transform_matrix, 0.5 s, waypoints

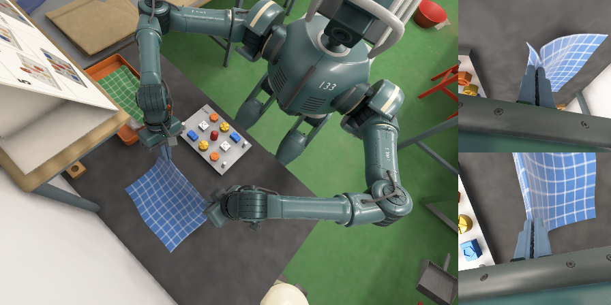R 522 -189 104, 22 31 -93, 97 -16 17, 2. L 554 8 105, 12 -37 -92, 97 -15 18, 2. Base. Camera 668 26 800, -37 -10 -92, -60 78 16
right matrix: 0.100 0.971 0.216 0.522 0.937 -0.165 0.307 -0.189 0.334 0.171 -0.927 0.104; gripper: 0.002
left matrix: 0.206 0.972 0.118 0.554 0.918 -0.150 -0.367 0.008 -0.339 0.183 -0.923 0.105; gripper: 0.002
base: 0.000 0.000 0.000

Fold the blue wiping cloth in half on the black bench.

right matrix: 0.063 0.964 0.259 0.505 0.940 -0.145 0.309 -0.145 0.336 0.224 -0.915 0.179; gripper: 0.004
left matrix: 0.213 0.963 0.163 0.534 0.917 -0.139 -0.373 0.051 -0.337 0.229 -0.913 0.181; gripper: 0.003
